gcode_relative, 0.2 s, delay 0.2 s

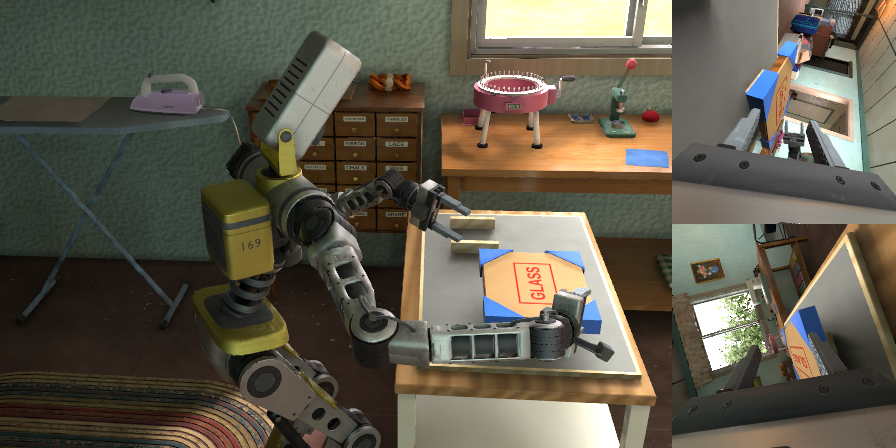R 412 -569 152, 84 48 -26, -22 -13 -97, 66. L 429 -149 152, 41 -88 -25, 10 -23 97, 66. Base. Camera -549 -1499 975, 39 81 -44, 89 -45 -3

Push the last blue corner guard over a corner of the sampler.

T1 G91 G1 X-1.3 Y-0.4 Z6.2
T2 G91 G1 X-0.3 Y1.3 Z6.3
